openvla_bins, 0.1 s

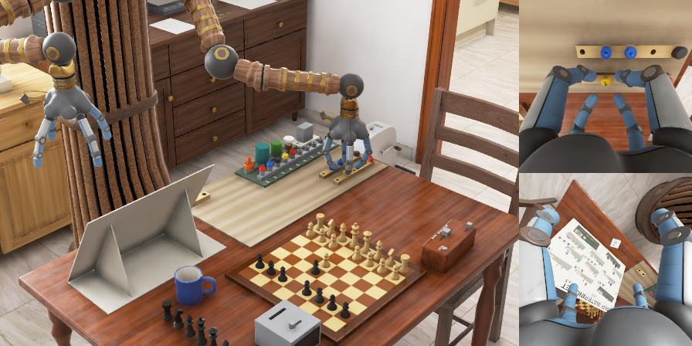R -504 -70 2061, 1 87 50, 70 -36 62, 195, tips 0 -110 179, 109 0 179, 0 109 179, -109 0 179. L 290 -29 2535, 1 87 50, -1 -50 87, 53, tips 0 37 179, 36 0 179, 0 -36 179, -36 0 179. Base. Camera 2042, -1 -87 -49

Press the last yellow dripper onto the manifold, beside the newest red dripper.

128 128 128 128 128 128 255 128 128 128 128 128 128 128 128 128 128 128 128 128 128 128 128 128 128 70 128 128 128 128 128 128 128 128 128 128 128 128 128 128 128
